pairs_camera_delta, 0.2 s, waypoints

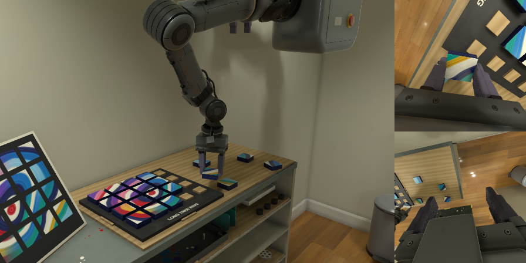R 186 -436 1586, -1 95 31, 66 -22 71, 94. L 46 128 1198, -1 95 31, -96 -9 27, 49. Base. Camera 577, 1 -95 -31

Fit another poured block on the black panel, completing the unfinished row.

R: rotation rx=+0.1 ry=+0.0 rz=-0.1 | L: position x=-23 y=+8 z=-16 rotation rx=+0.2 ry=-18.1 rz=-5.8 grip=-9 | base forward=+0 left=+0 turn_left=+0.0
